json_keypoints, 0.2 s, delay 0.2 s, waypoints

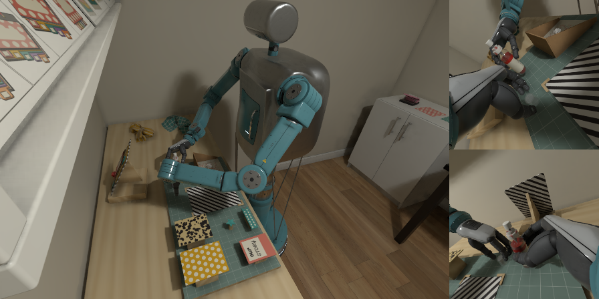R 461 8 892, 14 89 -44, 99 -15 2, 25, tips 15 26 124, 21 66 125, 5 66 125. L 480 113 848, 0 1 -100, -1 100 1, 38, tips 15 -20 124, 24 -73 125, 6 -74 126. Base. Camera 491 807 1550, -25 -77 -59, -96 29 3
{"right": {"points": [443.7, -98.4, 944.8, 438.6, 11.5, 892.0, 483.1, 4.7, 892.7], "thumb": [15.4, 25.8, 124.2], "index": [20.7, 65.6, 124.9], "middle": [4.5, 66.0, 125.3]}, "left": {"points": [480.1, 112.1, 968.0, 479.7, 141.7, 848.2, 480.4, 83.9, 847.8], "thumb": [15.1, -20.5, 124.3], "index": [24.2, -72.9, 125.3], "middle": [6.3, -73.6, 125.7]}, "base": [0.0, 0.0, 0.000]}

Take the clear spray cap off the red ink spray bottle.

{"right": {"points": [443.1, -97.5, 944.0, 445.2, 11.4, 891.2, 475.3, 6.8, 891.7], "thumb": [17.4, 52.6, 115.2], "index": [19.9, 49.5, 119.6], "middle": [4.9, 55.8, 121.5]}, "left": {"points": [480.9, 113.0, 994.0, 479.8, 141.8, 873.9, 480.4, 83.8, 874.0], "thumb": [15.3, -19.9, 124.3], "index": [24.2, -73.0, 125.2], "middle": [6.2, -73.7, 125.6]}, "base": [0.5, 0.3, 0.000]}
